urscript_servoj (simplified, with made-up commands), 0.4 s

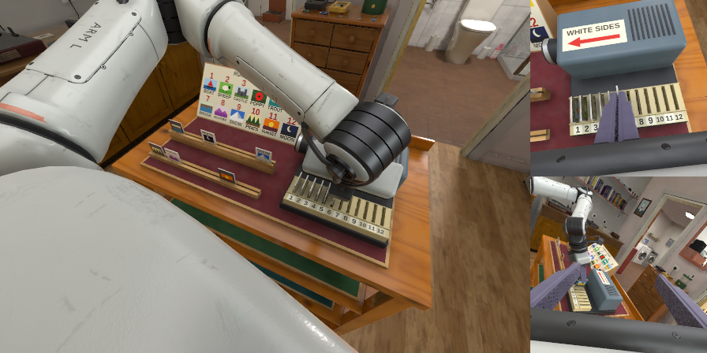R joints 25 33 35 122 -66 93 -45, 379 -229 356, 37 92 -7, 86 -32 41, 128. L joints 110 27 -108 125 -111 84 113, 456 107 107, 52 12 -85, 23 -97 0, 1. Torso joints 278. Base. Head 39 49. Camera 131 49 465, 51 41 -75, 63 -78 0
right: servoj([0.4318, 0.5782, 0.6086, 2.1368, -1.1497, 1.6154, -0.7805])
right: rq_move(0)
left: servoj([1.9118, 0.4710, -1.8921, 2.1782, -1.9437, 1.4628, 1.9755])
left: rq_move(252)
set_torso([0.278])
set_base([0.000, 0.000, 0.0000])
set_head([0.6764, 0.8496])

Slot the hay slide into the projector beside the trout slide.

left: servoj([1.8722, 0.4627, -1.9212, 2.1776, -1.9986, 1.4506, 2.0018])
left: rq_move(255)
set_base([0.000, 0.000, 0.0002])
set_head([0.6749, 0.8496])
